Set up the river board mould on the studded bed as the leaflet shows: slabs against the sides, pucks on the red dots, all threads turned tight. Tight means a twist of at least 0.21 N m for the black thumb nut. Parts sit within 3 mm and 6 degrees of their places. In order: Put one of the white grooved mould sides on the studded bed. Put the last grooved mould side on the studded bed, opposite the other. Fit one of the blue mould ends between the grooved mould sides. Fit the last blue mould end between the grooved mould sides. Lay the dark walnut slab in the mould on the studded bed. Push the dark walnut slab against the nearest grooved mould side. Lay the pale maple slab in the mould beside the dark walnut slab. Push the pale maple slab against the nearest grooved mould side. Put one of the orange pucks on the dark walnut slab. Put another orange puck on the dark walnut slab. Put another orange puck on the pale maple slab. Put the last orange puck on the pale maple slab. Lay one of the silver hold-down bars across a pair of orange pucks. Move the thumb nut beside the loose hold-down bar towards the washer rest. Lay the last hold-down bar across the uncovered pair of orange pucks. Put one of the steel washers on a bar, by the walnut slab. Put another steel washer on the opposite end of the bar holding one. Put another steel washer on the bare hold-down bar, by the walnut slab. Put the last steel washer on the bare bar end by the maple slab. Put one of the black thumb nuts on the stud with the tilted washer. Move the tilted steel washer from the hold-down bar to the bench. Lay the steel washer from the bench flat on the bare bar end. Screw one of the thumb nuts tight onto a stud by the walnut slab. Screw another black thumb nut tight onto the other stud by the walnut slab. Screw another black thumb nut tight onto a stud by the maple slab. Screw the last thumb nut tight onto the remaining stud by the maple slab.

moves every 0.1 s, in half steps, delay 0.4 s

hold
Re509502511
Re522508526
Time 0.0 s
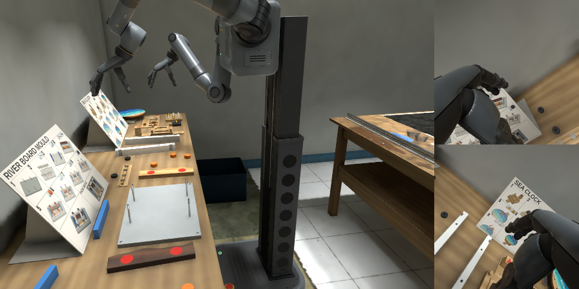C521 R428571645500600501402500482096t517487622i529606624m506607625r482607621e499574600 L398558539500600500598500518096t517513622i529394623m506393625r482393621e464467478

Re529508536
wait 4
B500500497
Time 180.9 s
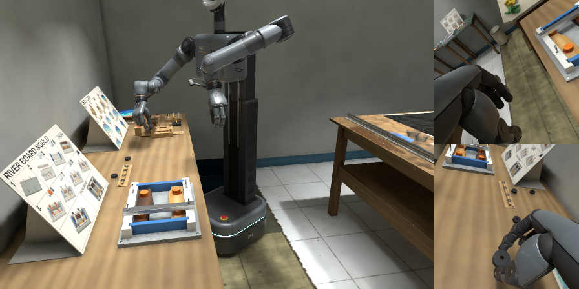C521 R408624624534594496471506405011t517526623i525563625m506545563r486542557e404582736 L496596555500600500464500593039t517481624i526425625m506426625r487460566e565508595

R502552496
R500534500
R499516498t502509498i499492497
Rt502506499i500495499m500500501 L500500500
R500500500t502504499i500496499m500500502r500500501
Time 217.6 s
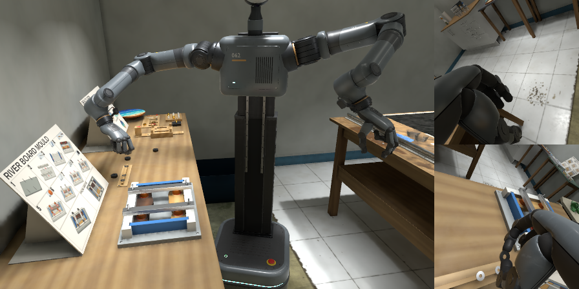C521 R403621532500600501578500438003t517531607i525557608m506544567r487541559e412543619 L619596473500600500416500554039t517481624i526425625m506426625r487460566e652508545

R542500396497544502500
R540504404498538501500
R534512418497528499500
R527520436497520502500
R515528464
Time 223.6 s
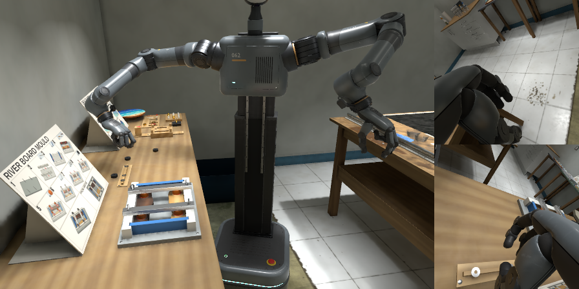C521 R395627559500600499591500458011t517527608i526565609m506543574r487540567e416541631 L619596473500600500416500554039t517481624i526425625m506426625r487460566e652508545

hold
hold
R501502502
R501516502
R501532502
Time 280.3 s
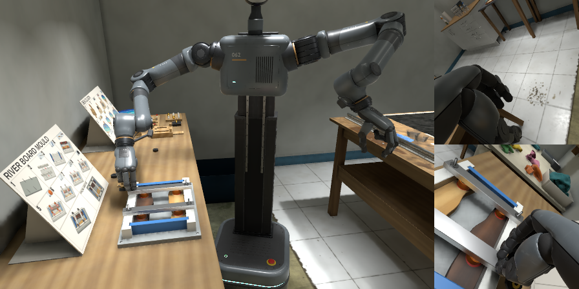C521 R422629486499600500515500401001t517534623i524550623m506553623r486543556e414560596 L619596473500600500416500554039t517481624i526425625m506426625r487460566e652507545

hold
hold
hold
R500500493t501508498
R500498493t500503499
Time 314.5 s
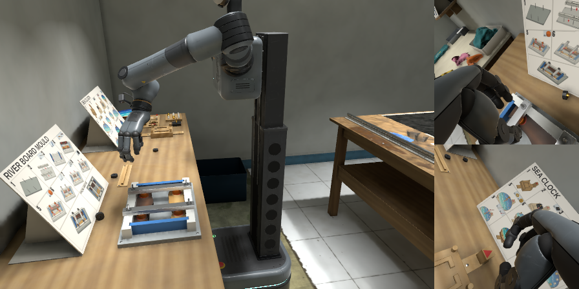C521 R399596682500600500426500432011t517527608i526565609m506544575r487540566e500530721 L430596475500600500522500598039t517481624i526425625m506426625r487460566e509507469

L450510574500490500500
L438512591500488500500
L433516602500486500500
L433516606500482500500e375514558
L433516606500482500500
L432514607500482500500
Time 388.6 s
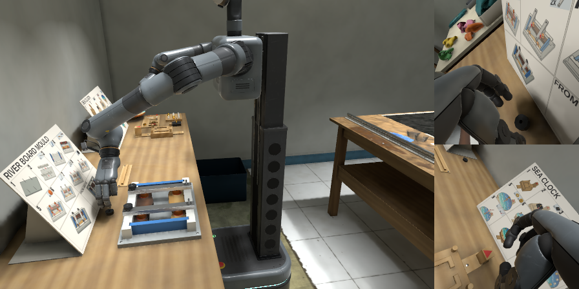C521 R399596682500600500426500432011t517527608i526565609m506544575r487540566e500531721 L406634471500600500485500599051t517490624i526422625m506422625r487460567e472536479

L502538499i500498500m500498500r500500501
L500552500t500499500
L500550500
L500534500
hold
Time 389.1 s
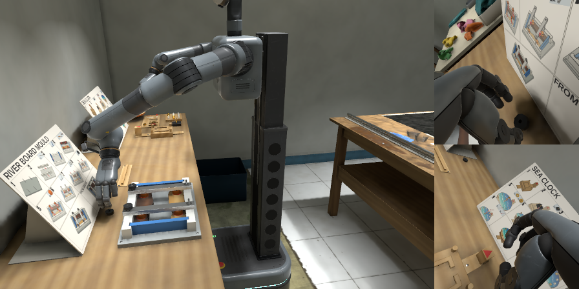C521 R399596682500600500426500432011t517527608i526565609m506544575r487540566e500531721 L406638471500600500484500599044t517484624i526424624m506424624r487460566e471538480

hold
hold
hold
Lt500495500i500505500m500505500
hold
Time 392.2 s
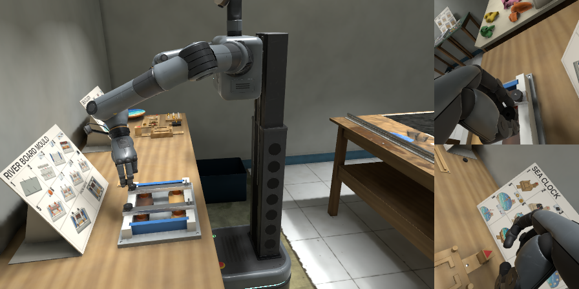C521 R399596682500600500426500432011t517527608i526565609m506544575r487540566e500531721 L427616468499600500441500581019t517473624i525436625m506437624r487459557e488525470

L575500486502444499500
L578500487500444500500
L579502486500446500500
L579504486502450499500
L578508487502454499500
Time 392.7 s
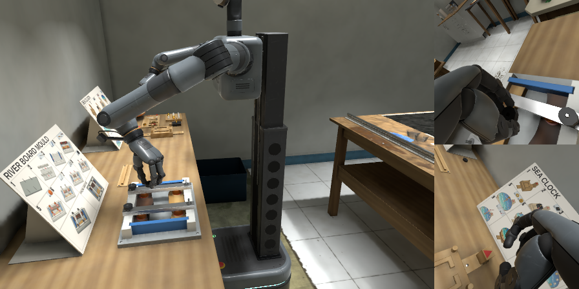C521 R399596682500600500426500432011t517527608i526565609m506544575r487540566e500531721 L447616465500600500408500539019t517473624i525436625m506437624r487458557e499523467

L572514489502462499500
L554522491502474499500
L527530494500488500500
L508526497
L500514500
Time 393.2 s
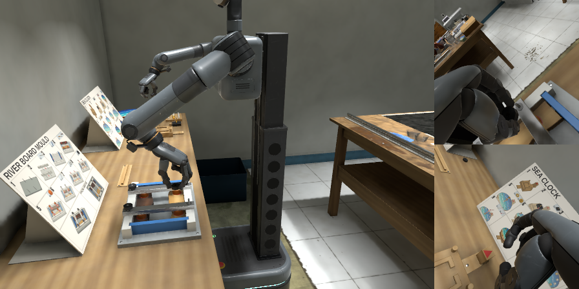C521 R399596682500600500426500432011t517527608i526565609m506544575r487540566e500531721 L469617461500600500400500493019t517473624i525436625m506437624r487458557e513519466

hold
hold
hold
L501502502
L502504503
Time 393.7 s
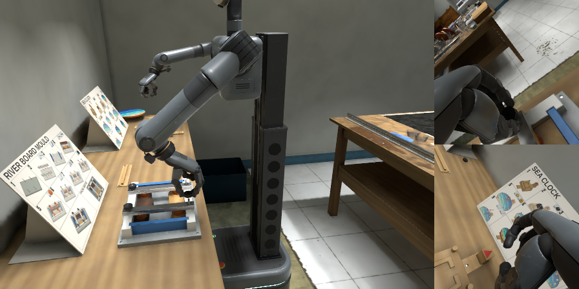C521 R399596682500600500426500432011t517527608i526565609m506544575r487540566e500531721 L474623461500600500401500484019t517473624i525436625m506437624r487458557e513520466

L502508503
L501510502
L500510500
L502512499
L500512500
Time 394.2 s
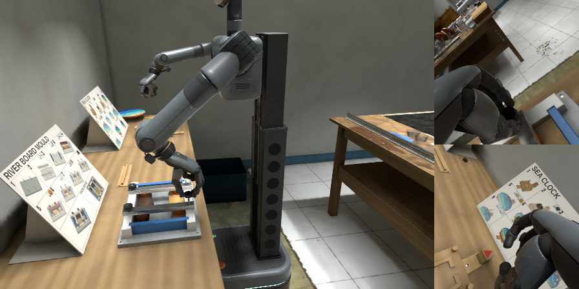C521 R399596682500600500426500432011t517527608i526565609m506544575r487540566e500531721 L475624461500600500401500484019t517473624i525436625m506437624r487458557e513520466

L500510500
L500510500
L500512500
L500512500
L500500500
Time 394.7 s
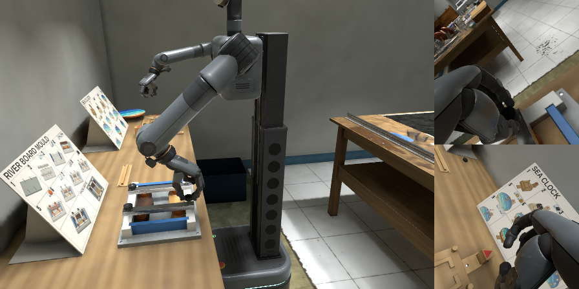C521 R399596682500600500426500432011t517527608i526565609m506544575r487540566e500531721 L475627461500600500401500485019t517473624i525436625m506437624r487458557e512522466

L500498500
hold
hold
hold
hold
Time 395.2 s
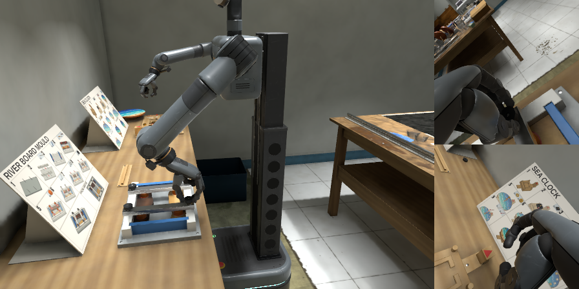C521 R399596683500600500426500432011t517527608i526565609m506544575r487540566e500531721 L475628461500600499401500484019t517473624i525436624m506437624r487458557e511522466

L506502501t501491498i500504499m500503499r500499500
L511502502t501497500i500502500m500501500
L517502503t500501500i500499500m500499500r500501500
L522502505i500498500m500498500r500501500
Lt500499499i500497500m500497500
L511504502t500497499i500497500m500497500
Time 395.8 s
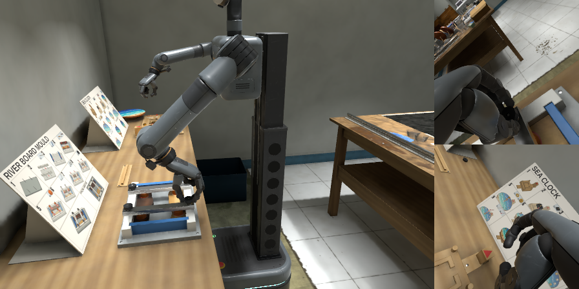C521 R399596682500600500426500432011t517527608i526565609m506544575r487540566e500531721 L475628461499600500401499485020t517474624i525437624m506438624r486458557e512522466

Lt500497499i501495500m500493500r500500501
Lt499498499i501493500m500492500r500501505
Lt499496499r500502506
L507502503r500501506
L508502512t500494499r500500505
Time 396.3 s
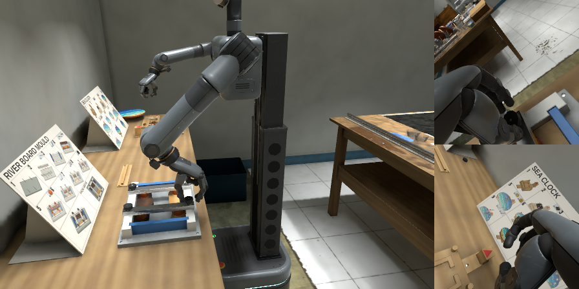C521 R399596682500600500426500433011t517527608i526565609m506544575r487540566e500531721 L477628462499600499401499485032t517483624i525433624m506434624r487458557e513521466

L509500521t500493499
L517500522t499491499
L525500517t499490499r500500501
L532500508t500489499
L534500497t503489499
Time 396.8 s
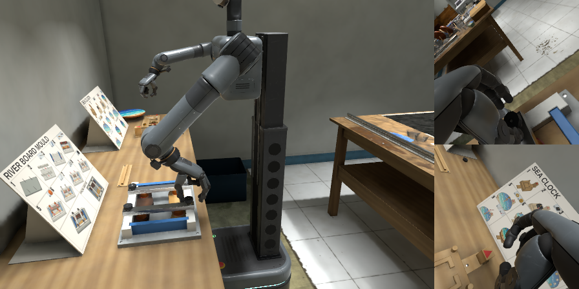C521 R399596682500600500426500432011t517527608i526565609m506544575r487540566e500531721 L478628463499600500401499485041t517485624i526427624m506427624r487460565e514521466

L529500483
L521502474t505494500
L506502470t504499500
L493500471t502503501
L484500479t499506501
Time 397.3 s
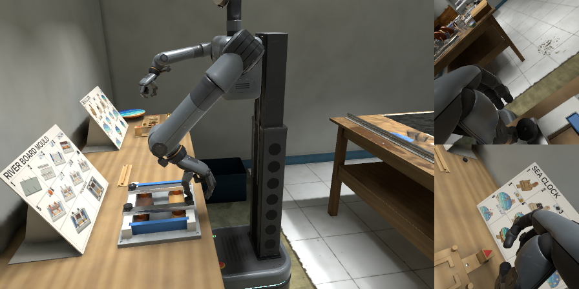C521 R399596683500600500426500432011t517527608i526565609m506544575r487540566e500531721 L484628466500600500401500485033t514476623i526427624m506427624r487460567e517518466

L477500487t499507501
L472500497t498508501
L469500508t498509501
R498502501 L472500519t496510501
R499502503 L480500528t494510501
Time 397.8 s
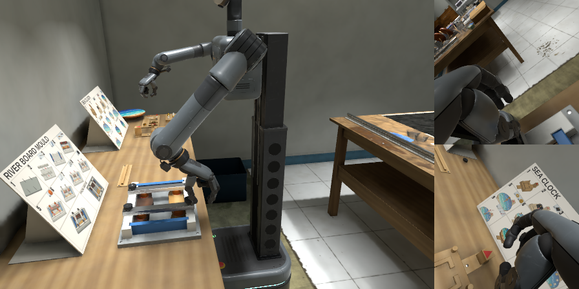C521 R399596682500600500426500432011t517527608i526565609m506544575r487540566e500531721 L484629459500600500401500484030t518473623i526427624m506427624r487460567e516519466

L492500534
L503500534t492502499
R500500500 L517498525t495497499
L523500516t499495499
L525502505502500499500t502494500
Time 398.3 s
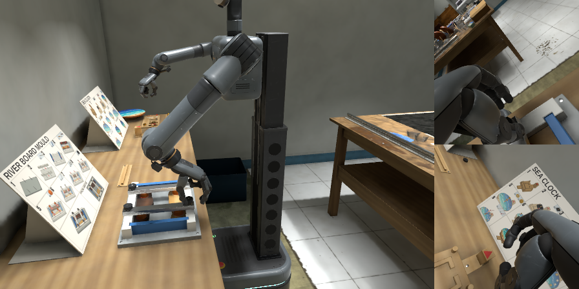C521 R399596682500600500426500432011t517527608i526565609m506544575r487540566e501532721 L478629461500600500401500484041t519485624i526427624m506427624r487460567e513521466

L528500496t504494500
L528500484t505494500
L521500474t506493500
L510502467t508494500
R499498496 L496504464
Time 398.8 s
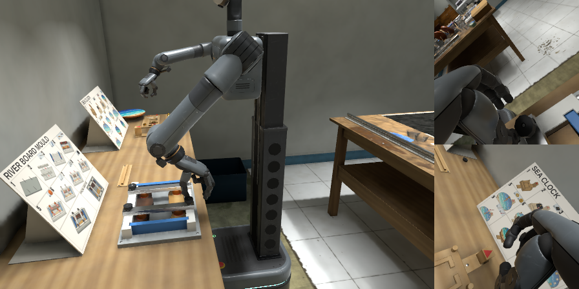C521 R399596682500600500426500433011t517527608i526565609m506544575r487540566e500531721 L482629466500600500401500485041t512484623i526427624m506427624r487460567e516519466

R498498497 L480504473t505502501
L473500484t501503501
L470498498t498505501
L474498508t496506500
R502500503 L476500518
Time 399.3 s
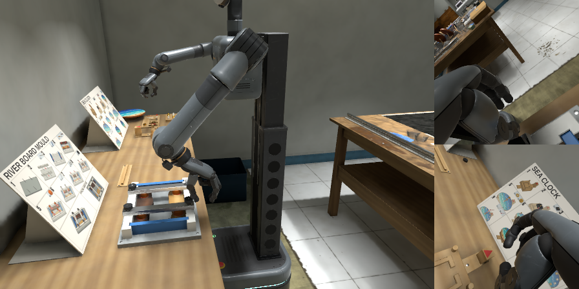C521 R399596682500600500426500432011t517527608i526565609m506544575r487540566e500531721 L485629460500600500401500485031t519475623i526427624m506427624r487460567e517519466

L480500525t494507500
L488498532t491507500
L498498537t490505500
L512498533t490499499
R501500502 L526500521t494496499
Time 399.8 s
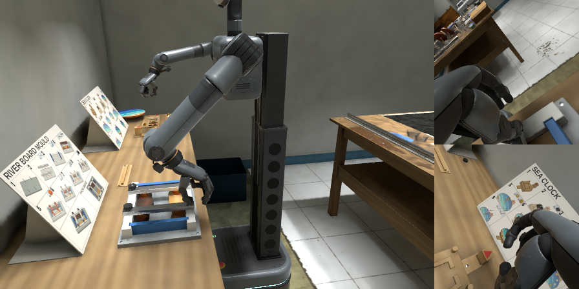C521 R399595682500600500426500432011t517527608i526565609m506544575r487540566e500532721 L479629459500600500401500484033t524477623i526427624m506427624r487460567e514522466

R502498496 L530500506t500495500
L528502496t504495500
R498500497 L523502485t505496500
L520500475t506496500
L510500467t508496501
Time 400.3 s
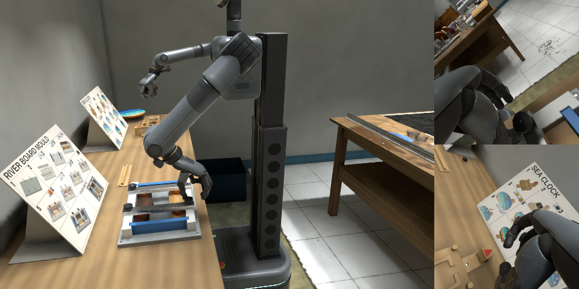C521 R399596683500600499426500433011t517527608i526565609m506544575r487540566e500531721 L481629467500600500401500485040t512484623i526427624m506427624r487460567e516520466

L494502466t508500501
R501498497 L480504473
L472502483t503504501
L470500498t500505501
L472498509t498505501
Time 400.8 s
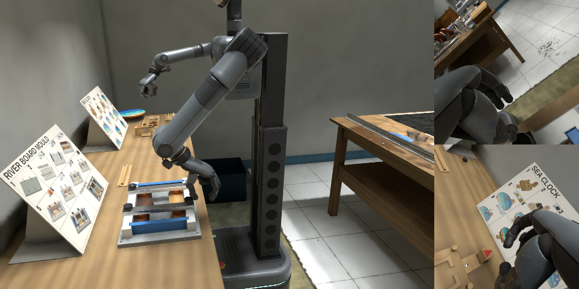C521 R399596683500600499426500432011t517527608i526565609m506544575r487540566e500531721 L486628462500600500401500485031t516475623i526427624m506427624r487460567e518519466

L478498517t497505500
R501500502 L482500524t495505500
L491500530t493505500
L500500533
L514498529t492497499
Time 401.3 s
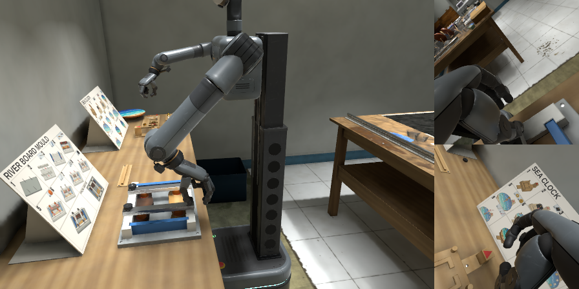C521 R399596682500600500426500432011t517527608i526565609m506544575r487540566e500531721 L480629459500600500401500484033t523477624i526427624m506427624r487460567e514522466

L525498520t494494499
L532500508t496492499
L531502496t499492499
R499498496 L528502484t501493500
L522500476t504493500
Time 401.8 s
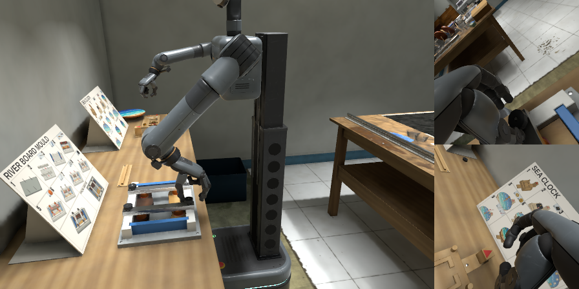C521 R399596683500600500426500433011t517527608i526565609m506544575r487540566e500532721 L479629466500600500401500485043t516486624i526427624m506427624r487460567e515521466

L509500470t506495500
R502500499 L493502468t507499501
L481502474t506502501
L473502482t505505501
L470502494t503507501
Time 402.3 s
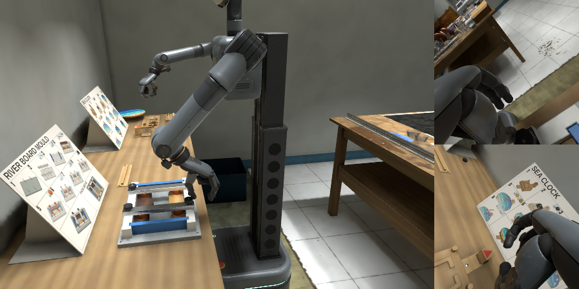C521 R399596682500600499426500433011t517527608i526565609m506544575r487540566e500531721 L486629464500600500401500485032t512475623i526427624m506427624r487460567e518519466

L471500507t500509501
R499500503 L473500518t498510501
L480500525t495509501e486502500
L489500531t493509501e488498501
L500500533
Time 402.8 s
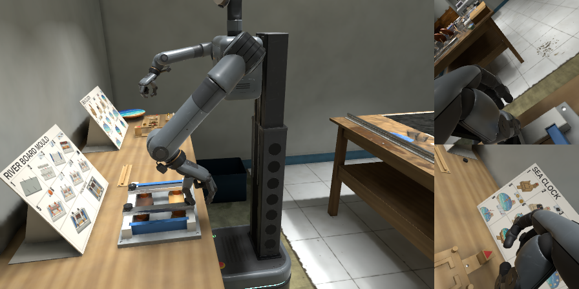C521 R399596682500600500426500432011t517527608i526565609m506544575r487540566e500532721 L481629458500600500401500484029t522473623i526427624m506427624r487460567e515521466

L514500529t492499499
L525500520t494495499
L529500507t496493499
L528500496t499493499
R498500497 L526500485t502492500
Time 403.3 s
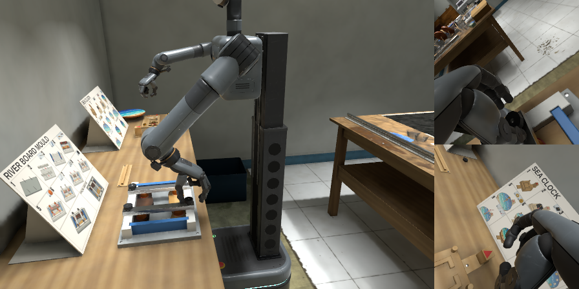C521 R399596683500600500426500433011t517527608i526565609m506544575r487540566e500531721 L478629464500600500401500484044t519488624i526427624m506427624r487460567e513521466

L522500476t505492500
L511500469t507493500
L494502466t508497500
R502500499 L480502473t506501501
R500500500 L472502483t504504501
